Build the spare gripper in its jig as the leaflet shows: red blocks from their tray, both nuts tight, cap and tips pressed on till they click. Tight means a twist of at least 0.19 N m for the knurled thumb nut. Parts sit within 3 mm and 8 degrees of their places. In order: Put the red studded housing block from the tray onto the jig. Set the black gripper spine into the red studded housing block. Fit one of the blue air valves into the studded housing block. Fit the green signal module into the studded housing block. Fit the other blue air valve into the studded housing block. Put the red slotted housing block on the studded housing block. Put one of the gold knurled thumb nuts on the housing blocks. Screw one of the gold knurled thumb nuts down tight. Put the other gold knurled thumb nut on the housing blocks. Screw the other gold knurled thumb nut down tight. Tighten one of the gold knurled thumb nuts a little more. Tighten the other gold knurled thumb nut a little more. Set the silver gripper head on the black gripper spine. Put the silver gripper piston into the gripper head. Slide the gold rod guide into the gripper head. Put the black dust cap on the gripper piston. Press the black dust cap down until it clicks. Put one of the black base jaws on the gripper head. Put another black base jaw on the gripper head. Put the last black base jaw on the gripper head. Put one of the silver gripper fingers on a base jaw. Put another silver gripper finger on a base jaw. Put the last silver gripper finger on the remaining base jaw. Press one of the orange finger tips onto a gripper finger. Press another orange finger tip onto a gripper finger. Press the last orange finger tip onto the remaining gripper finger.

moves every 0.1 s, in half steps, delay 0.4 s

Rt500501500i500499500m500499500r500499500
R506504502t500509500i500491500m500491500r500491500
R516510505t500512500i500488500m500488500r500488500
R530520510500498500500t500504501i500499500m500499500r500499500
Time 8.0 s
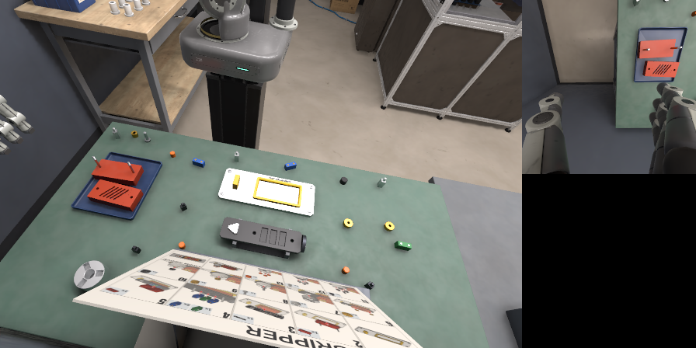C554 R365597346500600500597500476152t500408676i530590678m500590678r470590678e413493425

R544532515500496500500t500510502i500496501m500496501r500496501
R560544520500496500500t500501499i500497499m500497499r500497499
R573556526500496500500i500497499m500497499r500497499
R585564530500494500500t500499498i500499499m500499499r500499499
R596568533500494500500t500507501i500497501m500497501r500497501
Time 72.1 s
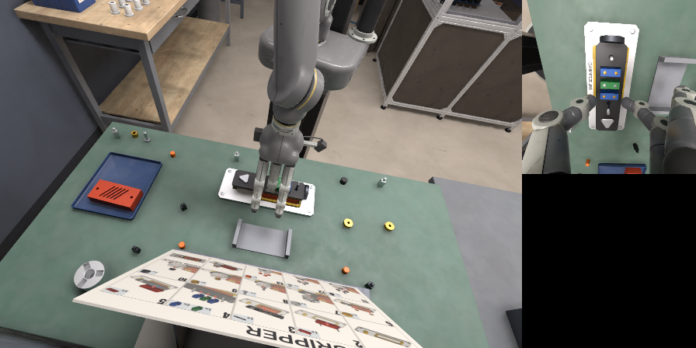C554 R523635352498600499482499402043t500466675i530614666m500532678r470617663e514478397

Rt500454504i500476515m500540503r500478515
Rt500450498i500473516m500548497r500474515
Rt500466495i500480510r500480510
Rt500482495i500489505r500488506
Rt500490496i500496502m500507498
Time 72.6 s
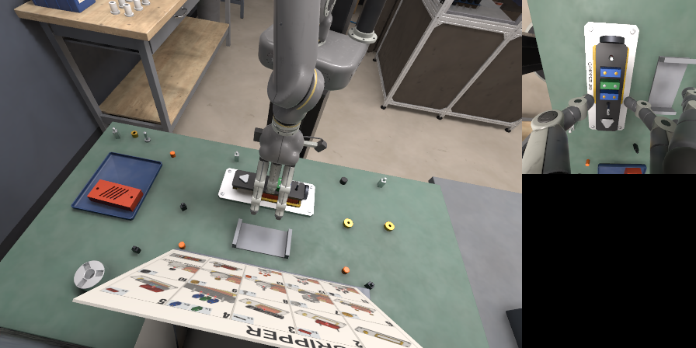C554 R523635352499600499482499402074t500452680i530615664m500549682r470616664e514478397

hold
R498500499t500500498i500495500m500496500r500494500
R488500499t500511499i500487500m500488500r500487500
R477502497m500488500
R460502497t500511500i500489500m500489500r500490500
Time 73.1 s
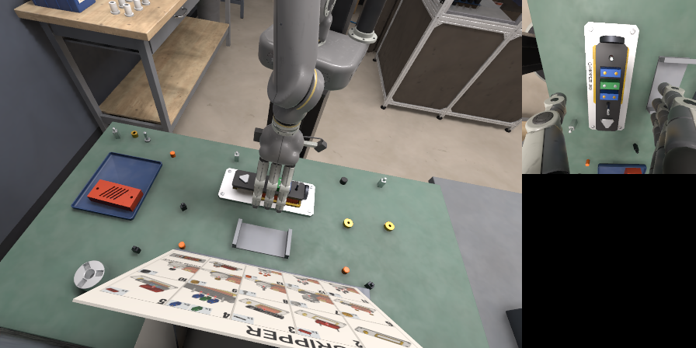C554 R523635352499600499482499402152t500409677i530591678m500591678r470592678e514478397

R442504494501502498500t500508500i500489500m500489500r500489500
R423506492t500507500i500488500m500489500r500489500
R407508490t500506500i500488500m500489500r500490500
R394508490500502500500t500507500i500488500m500489500r500490500
R384508490t500507500i500488500m500489500r500489500
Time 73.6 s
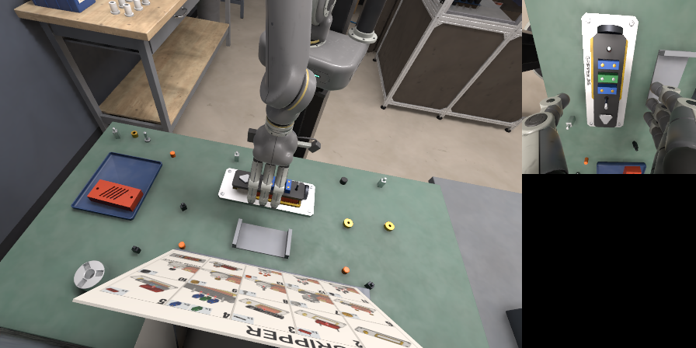C554 R515635351499600500482499402129t500422676i530574678m500574678r470575679e508480398

R378510488t500508500i500488500m500489500r500489500
R378510488499502502500t500509500i500488500m500489500r500489500e434534518
R378508488t500510500i500495500m500489500r500489500e435536519
R378508488500502500500t500510500i500495500m500495500r500496500e444538515
R380510487t500510500i500496500m500495500r500495500e447542510
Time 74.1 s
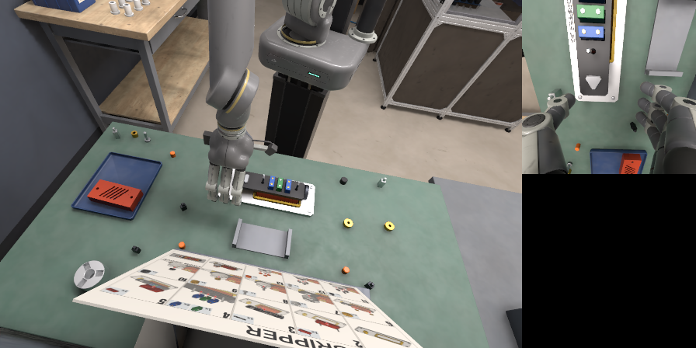C554 R485638348500600500481500402103t500431676i530556678m500557678r470558678e492486402

R380510487t500510500r500496500e449544511
R380508489499502502500t500510500m500498500e451546508
R382508491t500502500i500497500m500497500e455550506
R390508489t500502500i500499500m500499500e459552501
R403508489499502502500t500502500i500499500m500498500r500498500e464550498
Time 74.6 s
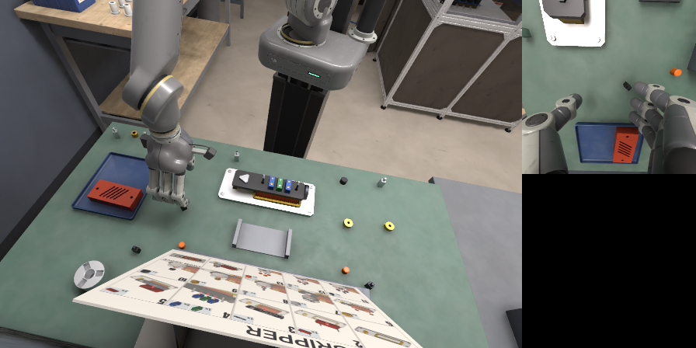C554 R455640345500600500480500402081t500443677i530548678m500548678r470549679e475498406

R419506491t500508498i500497499m500497499r500496499
R435506493t500501500i500500499m500500499r500499500
R454504495t500501500i500501500m500502500r500501500
R472502497t500499500
R487500498
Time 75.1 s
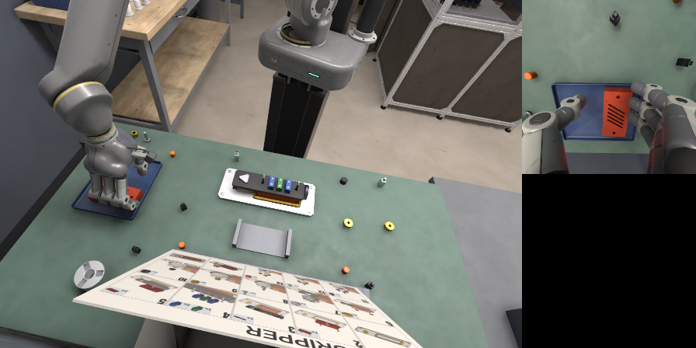C554 R425642343501600500478500402072t500449677i530545678m500545678r470546679e465511407

hold
hold
hold
hold
hold
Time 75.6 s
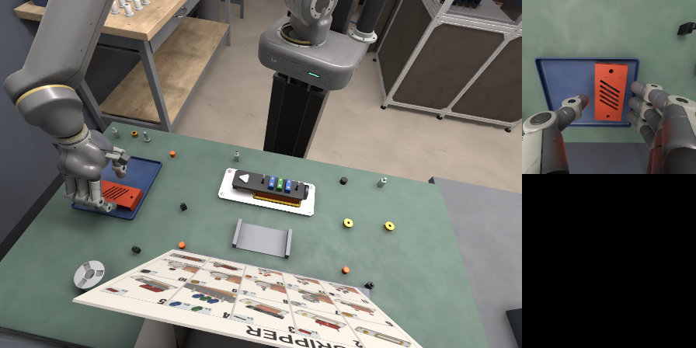C554 R416643342500600500478500402071t500452676i530546678m500546678r470545678e462516407

hold
R500506500
R501512498501502498500
R503522500
R501526498
R500522500
R500514500
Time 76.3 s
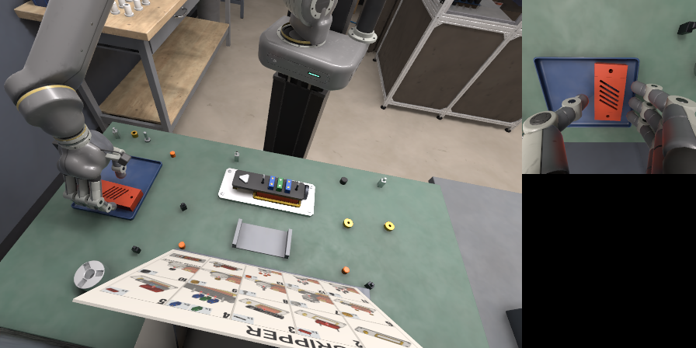C554 R416645342500600500477500403071t500452676i530546678m500546678r470545678e462517406

R500506500
R500502500
hold
hold
Rt500504500i500496500m500496500r500496500
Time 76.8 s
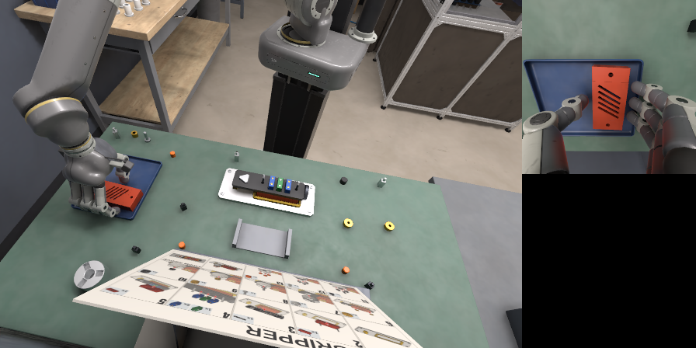C554 R417649341501600500477500403071t500452676i530546678m500546678r470545678e461520405

Rt500512500i500488500m500488500r500488500
Rt500512500i500488500m500488500r500488500
Rt500503500i500499500m500499500r500499500
Rt500506499i500499499m500499499r500498499
Rt500516496i500494498m500494498r500493498
Rt500525493i500487497m500487497r500487497
Rr500487497
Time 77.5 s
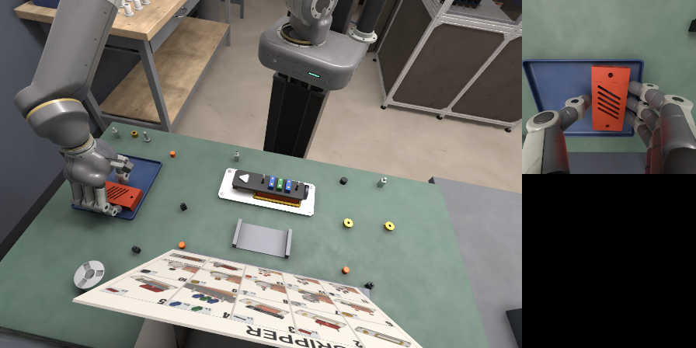C554 R417650341501600500477500403057t500459676i530538678m500538678r470538679e461520405

R500496500t500524493i500485497m500485497r500484497
R500490500
R503482500
R513474500
R526470499
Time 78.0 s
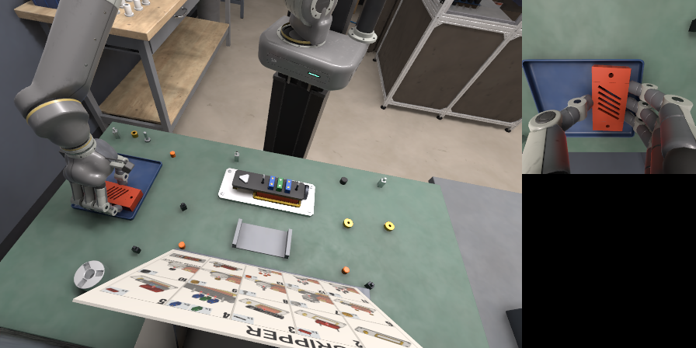C554 R417650341501600500477500403052t500462675i530538677m500537678r470537678e461520405

R543466500
R561466499
R581466496500498500500
R598470494e539446502
R610476493e541450499
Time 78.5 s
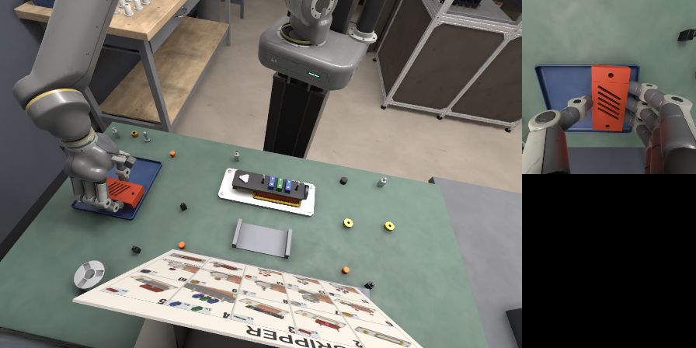C554 R424642341500600500477500403052t500462675i530537677m500537678r470537678e465512406

R619482495501498498500e546452492
R622484495e550456487
R622486495500498500500e551460486
R622486495
R621484496501498498500
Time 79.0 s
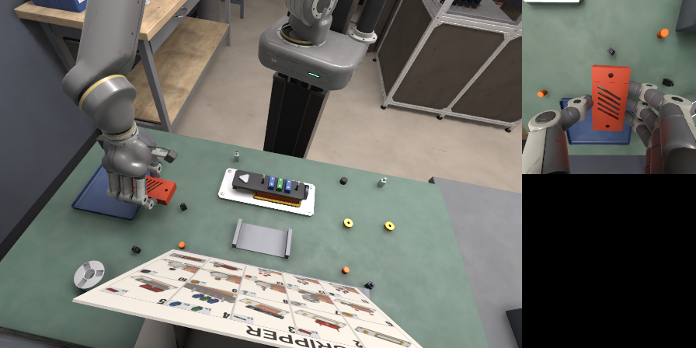C554 R449636340500600500479500402052t500462675i530537677m500537678r470537678e476498406

R622484495501496498500
R622484495
R624484496
R621486496501498498500
R612486495e545486487
